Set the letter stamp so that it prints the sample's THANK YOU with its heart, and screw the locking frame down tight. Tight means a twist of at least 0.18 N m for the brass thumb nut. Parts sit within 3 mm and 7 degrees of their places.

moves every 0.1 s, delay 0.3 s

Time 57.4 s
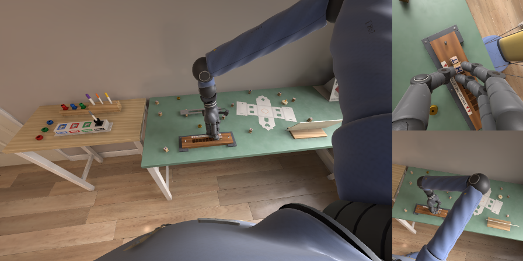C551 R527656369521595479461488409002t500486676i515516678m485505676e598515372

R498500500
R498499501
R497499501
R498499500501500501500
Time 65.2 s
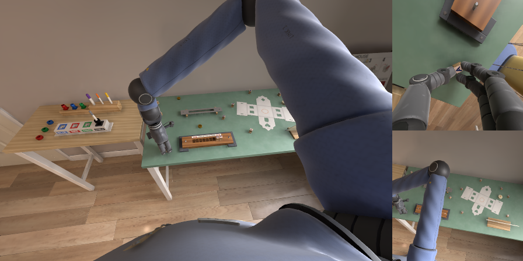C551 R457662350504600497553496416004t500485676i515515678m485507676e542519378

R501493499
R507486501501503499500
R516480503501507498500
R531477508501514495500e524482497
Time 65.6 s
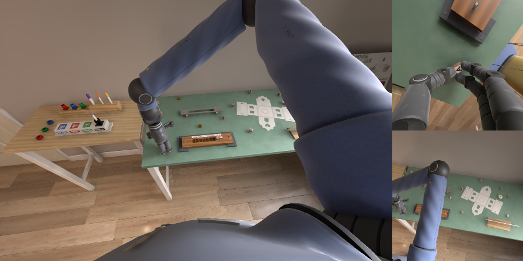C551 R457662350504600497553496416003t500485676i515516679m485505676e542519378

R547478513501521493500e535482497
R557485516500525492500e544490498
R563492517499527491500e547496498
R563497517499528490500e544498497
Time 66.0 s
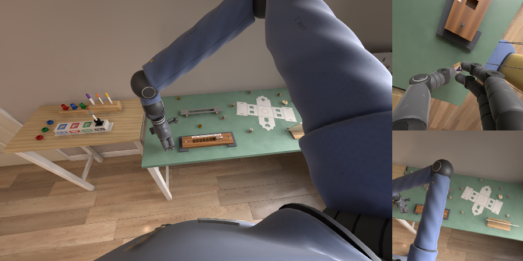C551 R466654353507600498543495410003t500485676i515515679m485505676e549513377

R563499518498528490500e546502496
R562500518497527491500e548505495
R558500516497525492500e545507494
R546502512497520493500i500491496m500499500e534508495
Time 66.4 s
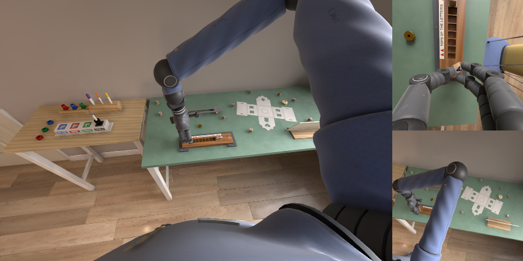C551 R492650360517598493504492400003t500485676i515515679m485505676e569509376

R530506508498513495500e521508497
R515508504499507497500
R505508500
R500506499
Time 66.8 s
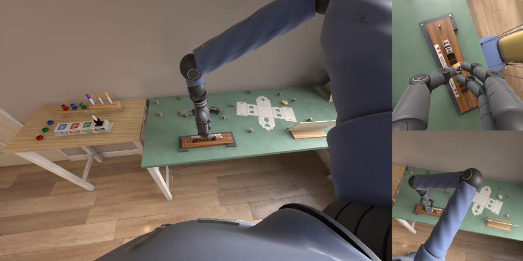C551 R517651367522596481467489406003t500485676i515515679m485505676e589511373

R499503499
hold
hold
hold
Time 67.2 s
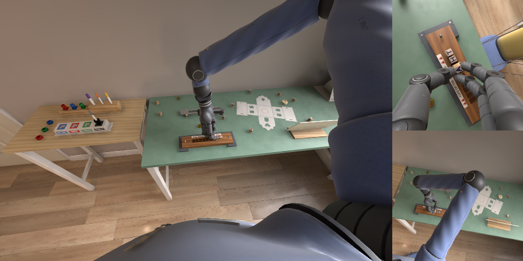C551 R521654368523595478460488409003t500485676i515515678m485505676e592514373

R500500500
R501502500498501500500
R502503500497502500500
R502503500
R500503499
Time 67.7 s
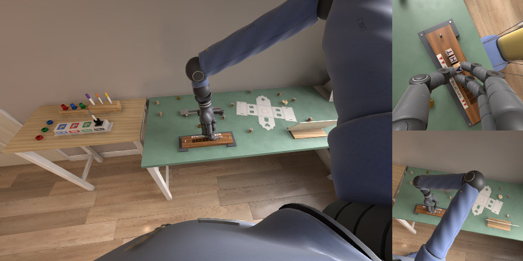C551 R521655368523595478461489409003t500485676i515515678m485505676e592514373

R499502499
R499501499
R498500500
R497499501
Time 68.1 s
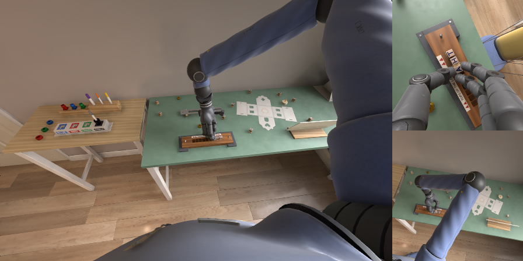C551 R522657368522594475459486410003t500485676i515515678m485505676e592516373

R497499501
R498499500
R499499499502500503500
R501499498504500506500
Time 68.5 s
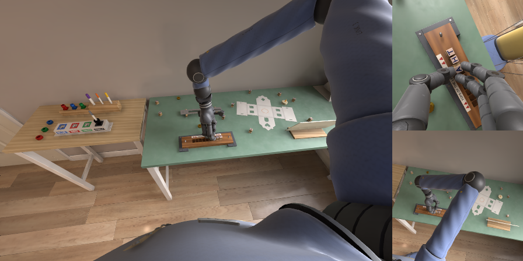C551 R522657369522594475459486410003t500485676i515515678m485505676e592517374

R503500497505500509500
R503500496506500510500
R503500496506500510500
R503501497505500509500
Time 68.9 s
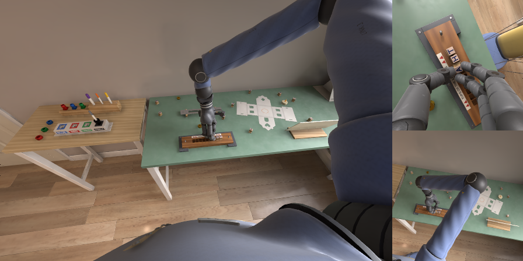C551 R522658369519596478460487409002t500485676i515515678m485505676e596517373

R502501498504500506500
R499499499500500500500t500504499
R498499499499500499500
hold
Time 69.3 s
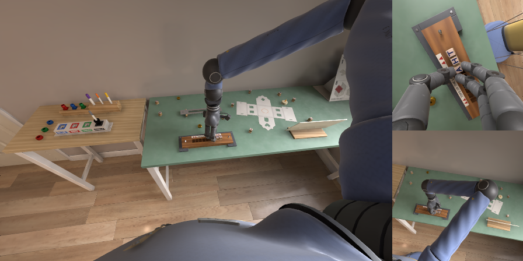C551 R523658368505599486462489408002t500486675i515515678m485504676e611519368

R500499499
hold
hold
hold
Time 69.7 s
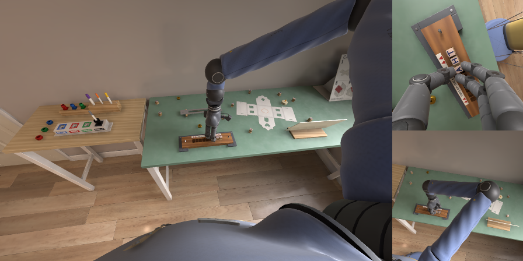C551 R523658368503599487462489408002t500485676i515515678m485504676e613519367

Rt500502500i500496499
Rt500499500i500501500
Rt500498500i500502500m500502500
Rt500497500i500502500m500504500
Rt500495500i500503499m500505500
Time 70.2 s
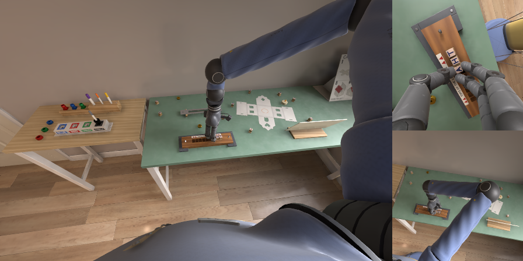C551 R523658368503599487462489408003t500485676i515516678m485504676e613519367

Rt500491500i500506499m500513501
Rt500489501m500513502
Rt500489502i500503500m500511502
Rt500491502m500506501
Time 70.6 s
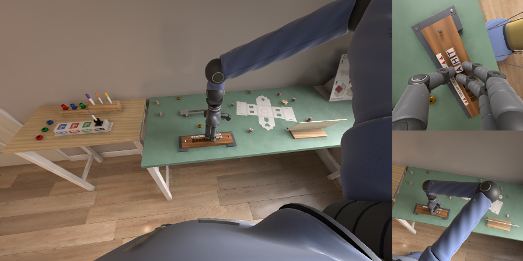C551 R523658368503599487462489408007t500483675i515519678m485508676e613519367

hold
R499499499t500493502
R500496499m500501500
R501491502500501500500
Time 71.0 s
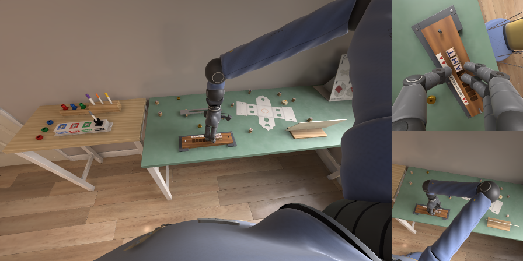C551 R523658368503599487462489408024t500475675i515523678m485520678e613519367

R503485507500503501500t500502500
R508482518501505501500t500506499
R514483531502508500500t500507499
R518489542503511500500e516496491
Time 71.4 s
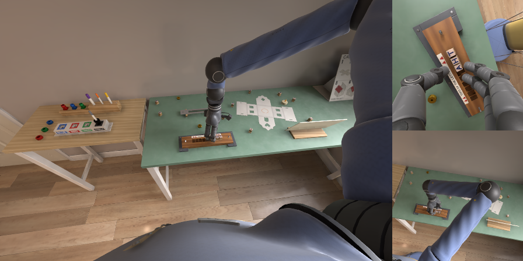C551 R523656369503599487461489408031t500469677i515523678m485522678e614518366

R521495549503514500500t500502500e515500492
R523500552503515500500e514506494
R523504552504514500500e510509497
R521506547504513500500e507510499
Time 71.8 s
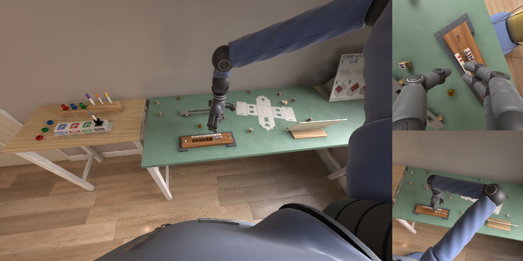C551 R529650382501599489451491413025t500475676i515523678m485522678e620515363

R517508538504511500500e503510501
R511506525503507499500e501509502
R505503513502504499500e499505502
R501501505e500504501
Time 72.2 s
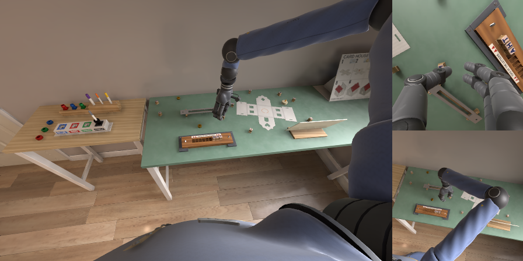C551 R539652405498600493433493426025t500476676i515523678m485522678e624518361

hold
hold
hold
hold
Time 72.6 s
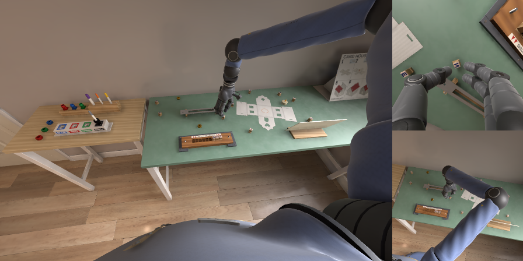C551 R542654413498600495428495431025t500476677i515523678m485522678e624520361

hold
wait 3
R499502499
R499506500
R499509500
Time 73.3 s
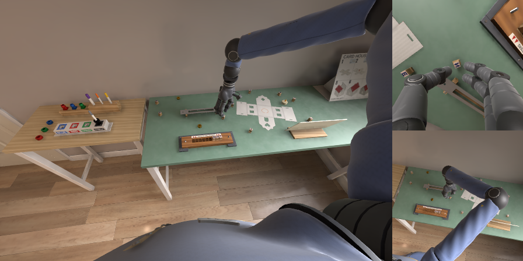C551 R542654413498600496428496431025t500476677i515523678m485522678e624520361

R499511499
R499511499
R499509499
R500506499
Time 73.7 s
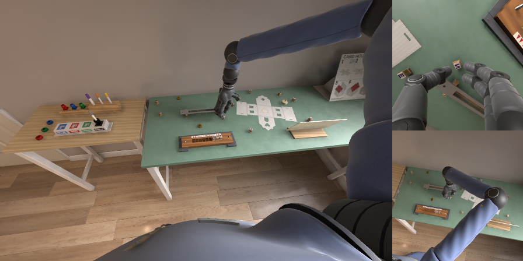C551 R542658413498600496428496431025t500476676i515523678m485522678e624522362

R500502499
hold
R499499499t500504500i500496500m500497500
Rt500505500m500496500
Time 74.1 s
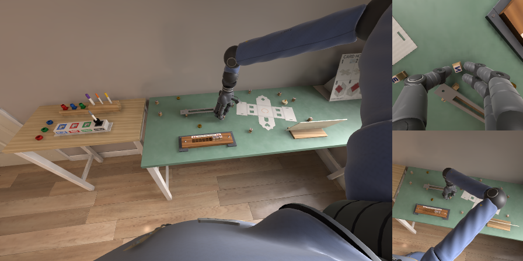C551 R542662413498600495428496431025t500476676i515523678m485522678e623524363

Rt500505500i500495500
Rt500505500i500495500m500496500
Rt500505500i500496500m500496500
Rt500505500i500495500m500496500
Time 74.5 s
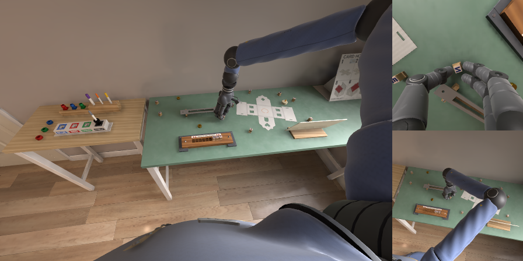C551 R542662413498600496428496431018t500479676i515520678m485519678e623525363

Rt500500501i500500501m500496500
Rt500499500i500501500m500496500
Ri500500499m500496500
Rm500496500
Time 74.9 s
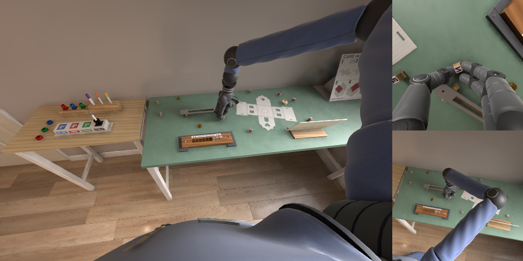C551 R542662413498600496428496431010t500484677i515516678m485515678e623525363

Rm500496501
Rm500496500
Rt500503499i500498500m500500499
Rt500506498i500496499m500499498
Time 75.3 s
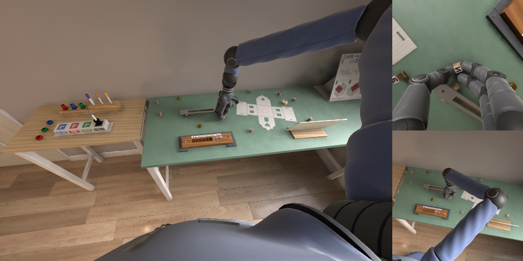C551 R542662413498600496428496431009t500483677i515517678m485511678e623525363

Rt500509497i500494498m500497498
hold
Ri500493497m500497499
Ri500492497
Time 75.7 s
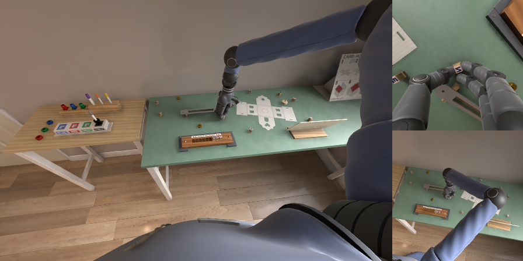C551 R542662413498600496428496431005t500485676i515517678m485508677e623525363

Ri500491497
Rm500499500
hold
R499498499
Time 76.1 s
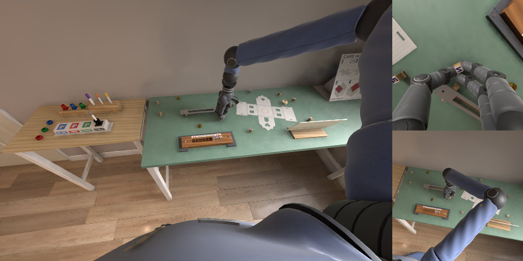C551 R542662413498600496428496431002t500487676i515517678m485505676e623525363

R499496499
R498492498
R495486492499498500500e499492499
R490480484498496499500
R481477469496492496500
R473478455493488495500
R467484447491486494500e463486514
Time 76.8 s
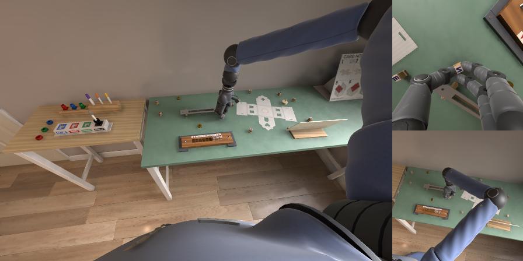C551 R541659412498600495429495430002t500487676i515517678m485505676e623523362

R465491443491485493500e454488517
R465496442491485492500e448494519
R467500445492486492500e448498518
R474503457494489494500e456502514
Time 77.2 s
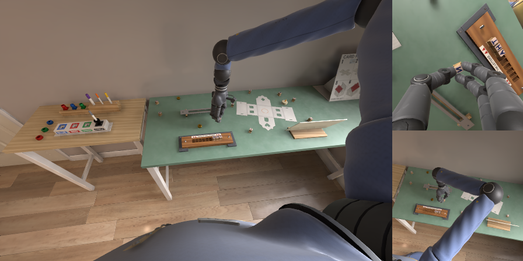C551 R531651394506599487440493420002t500487676i515517678m485505676e614516366

R482505469495492496500e467504510
R491507483497496498500e482508507
R496509493
R499507498499500500500
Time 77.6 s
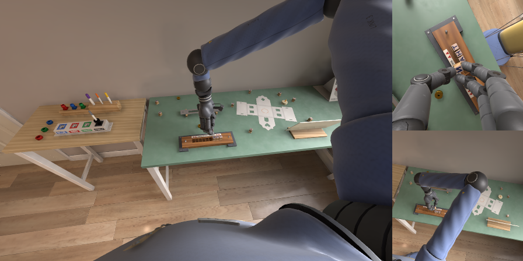C551 R519651372520596480457491410002t500487676i515517678m485505676e593513372

R499503499
hold
hold
hold
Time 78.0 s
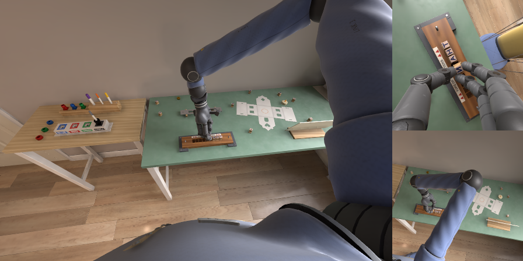C551 R516655368523595478460489409002t500487676i515517678m485505676e588516375

hold
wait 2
R500499499
hold
hold
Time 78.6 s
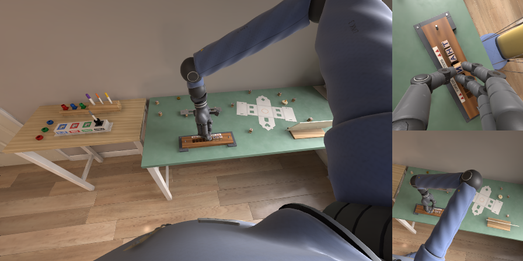C551 R516655368523595478460488409002t500487676i515517678m485505676e588516375

hold
R500500499t500504499i500491497
R501501500500499500500
R503502501499499501500
R503503500499499501500
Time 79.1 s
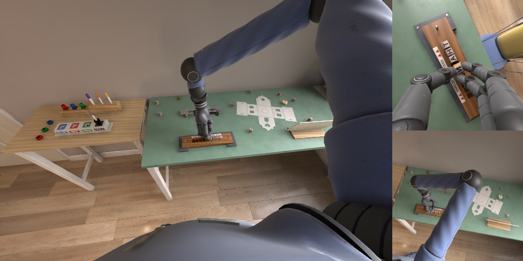C551 R516655368523595478460489409002t500487676i515517678m485505676e588516375

R501503499t500506498i500491497m500499500
R499502499
R499502499
R499501500
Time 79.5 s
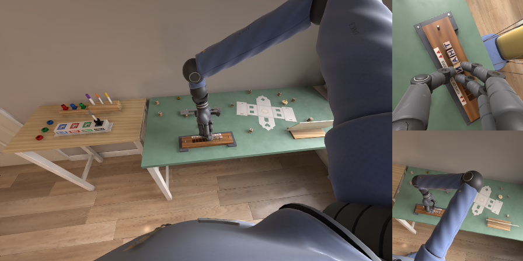C551 R518657368522595477462487409002t500486677i515516678m485504676e589517375

R498500501
R497499501
R497499500
R498499499501500501500
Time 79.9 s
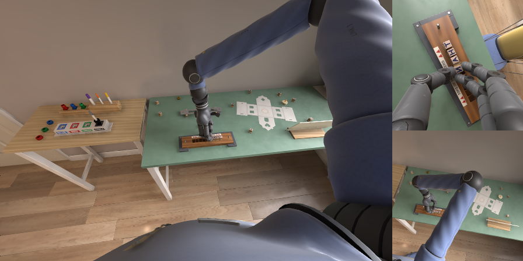C551 R517658368522595477462487409002t500486677i515516678m485504676e589518375

R500499498503500505500
R503500498505500508500
R504500497506500510500
R499499499500500499500
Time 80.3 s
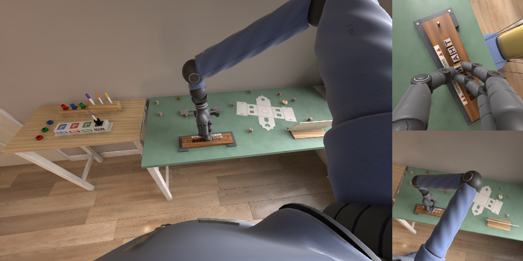C551 R517658369521595478462487408002t500486677i515516678m485504676e589518375

hold
hold
hold
hold
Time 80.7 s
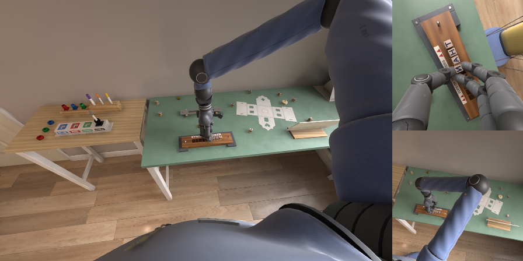C551 R516658369516597481463489408001t500486676i515517678m485504676e596519373

hold
R499497499
R499496499
R499495499
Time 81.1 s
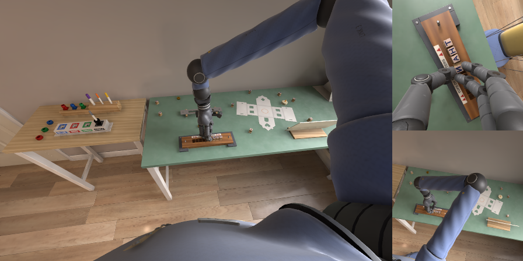C551 R517658369517597481462489408001t500487676i515517678m485504676e595519374

R499494499
R499494499
R499495499
hold
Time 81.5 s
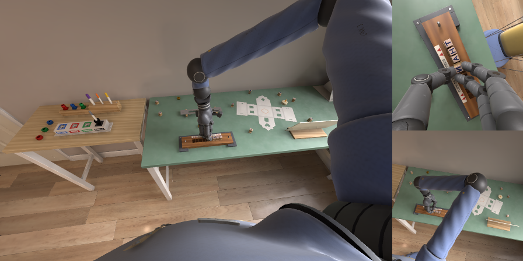C551 R517657369517597481462489408001t500487676i515517678m485504676e595518373

hold
hold
hold
Ri500489496
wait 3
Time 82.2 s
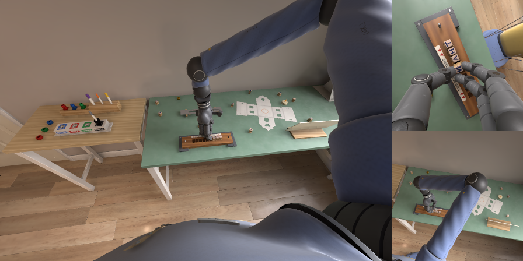C551 R517656369517597481462489408001t500486677i515517678m485504676e595517373

R499499498500499499500
R500500497500498497500
R500501497500498496500
R499502497
R499503498500499499500
R500502499
